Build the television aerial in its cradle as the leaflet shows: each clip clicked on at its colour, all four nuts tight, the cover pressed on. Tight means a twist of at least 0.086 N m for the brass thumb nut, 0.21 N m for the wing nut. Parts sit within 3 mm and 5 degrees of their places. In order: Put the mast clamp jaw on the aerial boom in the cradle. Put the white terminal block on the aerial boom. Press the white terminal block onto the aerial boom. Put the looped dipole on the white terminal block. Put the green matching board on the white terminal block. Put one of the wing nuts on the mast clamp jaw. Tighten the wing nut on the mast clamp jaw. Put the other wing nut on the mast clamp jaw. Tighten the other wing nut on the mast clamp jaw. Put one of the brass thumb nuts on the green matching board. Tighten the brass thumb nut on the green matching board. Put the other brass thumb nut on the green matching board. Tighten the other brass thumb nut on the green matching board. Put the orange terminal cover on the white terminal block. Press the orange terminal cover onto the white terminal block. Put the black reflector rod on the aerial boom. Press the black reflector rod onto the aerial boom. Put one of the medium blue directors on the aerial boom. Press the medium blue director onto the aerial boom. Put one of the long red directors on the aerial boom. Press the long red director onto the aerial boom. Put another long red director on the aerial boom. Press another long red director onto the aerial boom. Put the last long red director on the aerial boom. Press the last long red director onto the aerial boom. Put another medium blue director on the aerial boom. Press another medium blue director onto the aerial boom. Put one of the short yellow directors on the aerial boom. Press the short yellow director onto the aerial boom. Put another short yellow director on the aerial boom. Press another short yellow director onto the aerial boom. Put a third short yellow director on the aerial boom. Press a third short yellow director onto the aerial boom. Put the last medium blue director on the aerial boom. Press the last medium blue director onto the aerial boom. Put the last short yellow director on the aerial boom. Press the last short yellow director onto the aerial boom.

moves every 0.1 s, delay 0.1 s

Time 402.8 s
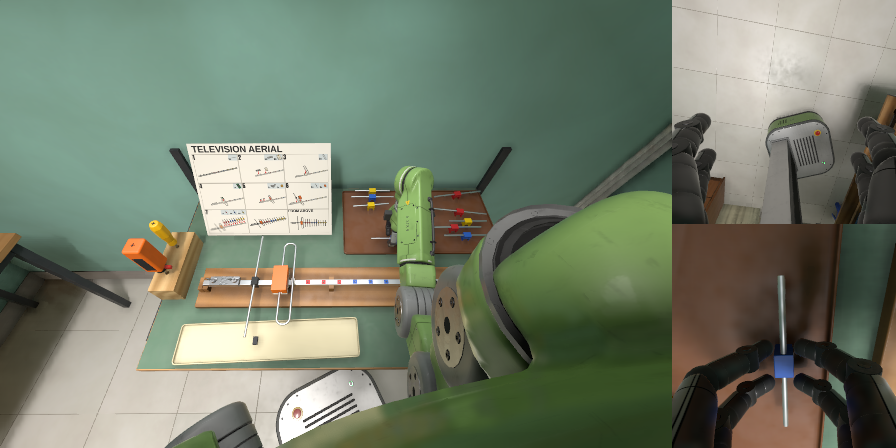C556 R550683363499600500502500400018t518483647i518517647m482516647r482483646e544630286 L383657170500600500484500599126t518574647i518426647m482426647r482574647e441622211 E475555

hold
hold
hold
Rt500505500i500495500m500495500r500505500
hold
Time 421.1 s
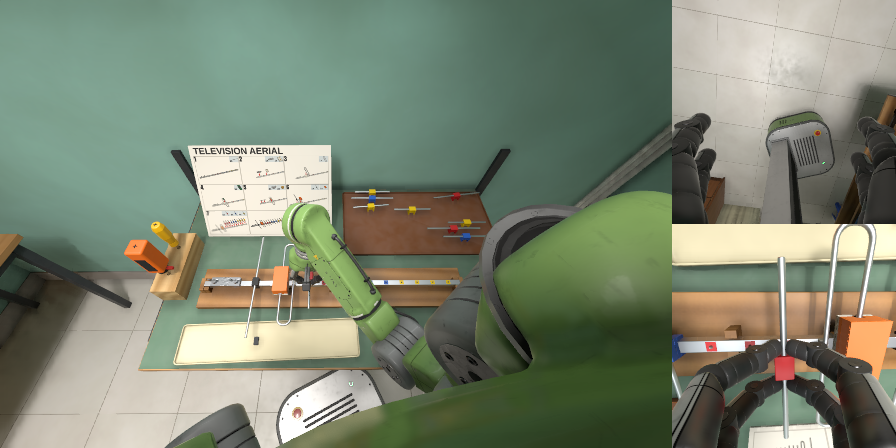C555 R483671322494600501400494498001t519492646i518509645m482509645r482492645e536640271 L383659170500600500484500599126t518574647i518426647m482426647r482574647e441624212 E475555

hold
hold
R502499500500500501500
Re505481495
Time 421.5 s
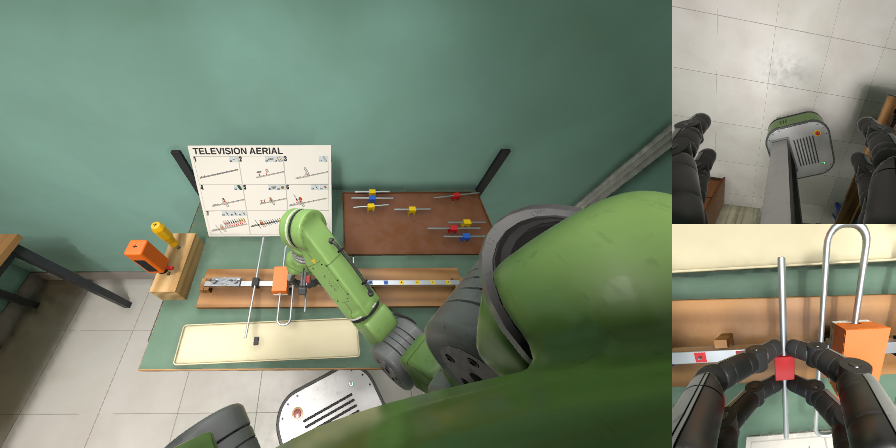C556 R482672321494600500400494498001t519492646i518509645m482509645r482492645e536640271 L383659170500600500484500599126t518574647i518426647m482426647r482574647e441624212 E475555

hold
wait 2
R501500500
R502501500
hold
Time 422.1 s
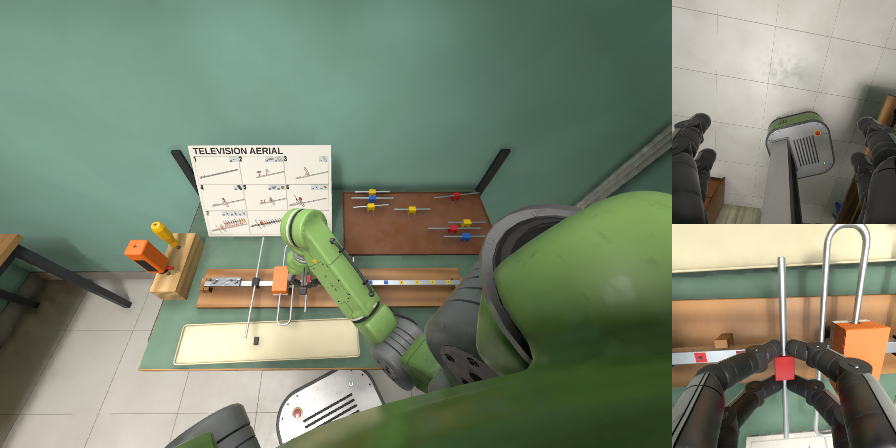C556 R483672321493600500400493498001t519492646i518509645m482509645r482492645e536641271 L383659170500600500484500599126t518574647i518426647m482426647r482574647e441624212 E475555

hold
Re504480496
Re504480496
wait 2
R501501500
R501503501
R501504501
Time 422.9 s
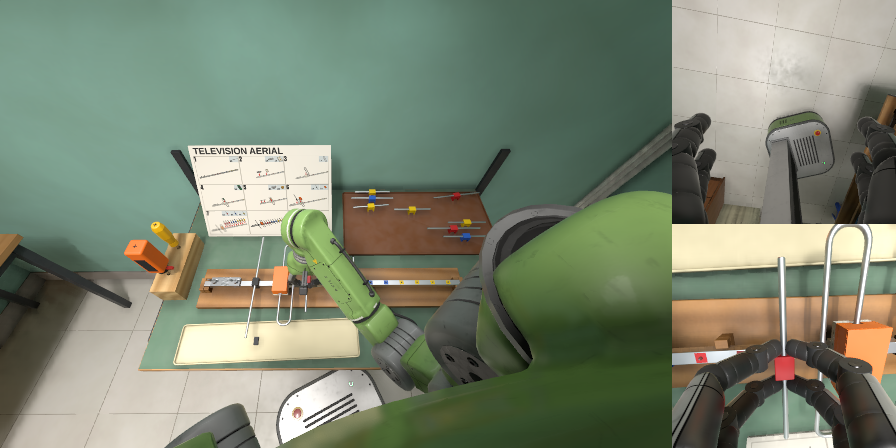C556 R483673322493600500400493498001t519492646i518509645m482509645r482492645e536641271 L383659170500600500484500599126t518574647i518426647m482426647r482574647e441624212 E475555

R501504500
R501504500e501499499
R501504500e501497499
R501503500e501497499
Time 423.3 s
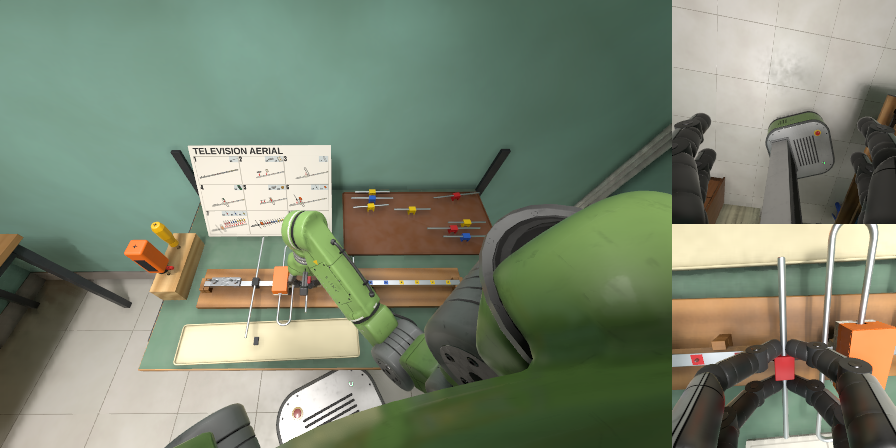C556 R483675322493600500400493498001t519492646i518509645m482509645r482492645e536641270 L383659170500600500484500599126t518574647i518426647m482426647r482574647e441624212 E475555

R501503499i499486494r499511495
R501503499
R501503500
R501504500
